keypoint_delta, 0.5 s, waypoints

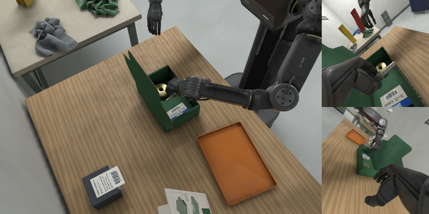R -64 918 939, -1 99 -14, -7 -14 -99, 46, tips 12 10 105, 17 69 105, 3 68 105, -11 69 102, -23 71 91. L 16 964 612, -1 100 3, 62 3 -78, 14, tips 13 -29 103, 18 -55 105, 4 -56 105, -11 -56 103, -23 -53 92. Base. Camera 1872, -5 87 49, 100 6 0

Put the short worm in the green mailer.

R500500500501501504500499495t500500500i500500500m500501500r500500500l500500500 L471506536490500501512502482t501478490i499516494m500507497r500504499l500499500 B500500500
